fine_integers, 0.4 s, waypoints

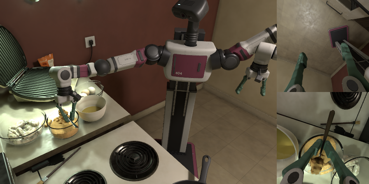R 487 -551 145, 26 9 -96, 74 -66 13, 6. L 271 287 234, 0 0 -100, 0 -100 0, 100. Camera 1183 -135 775, -83 -11 -54, -14 99 1
48679,-55082,14478,28091,12839,4336,572,27083,28719,23398,-31406,8,9,10000

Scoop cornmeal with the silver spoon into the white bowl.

48329,-53590,17214,27978,12737,2785,0,27070,28719,23397,-31416,9,6,10000
